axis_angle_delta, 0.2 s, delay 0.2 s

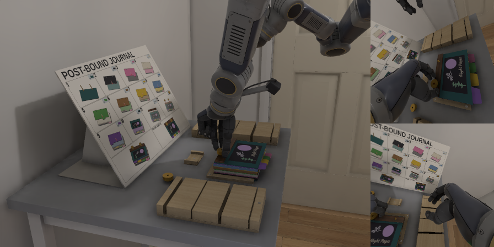R 461 -163 190, 9 32 -94, 96 -30 -1, 26, tips 15 27 124, 23 67 125, 6 68 126, -10 40 66, -21 39 60. L 449 35 58, -1 0 -100, -50 87 0, 31, tips 14 -24 124, 24 -70 125, 7 -70 125, -10 -40 66, -21 -39 59. Base. Camera 281 813 414, 30 -89 -34, -95 -31 -3

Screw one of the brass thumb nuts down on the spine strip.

right position: 0.0 0.0 0.0; gripper: 2.6; thumb: 0.0 0.0 0.0; index: 0.0 -0.1 0.0; middle: 0.0 0.0 0.0; ring: 0.0 0.0 0.0; little: 0.0 0.0 0.1
left position: 0.0 -0.1 0.0; rotation: 0.00 -0.01 1.00 23.7; gripper: 3.0; thumb: 0.0 0.0 0.0; index: 0.0 0.0 0.0; middle: 0.0 0.0 0.0; ring: 0.0 0.0 0.0; little: 0.0 0.0 -0.1
base: 0.0 0.0 0.0
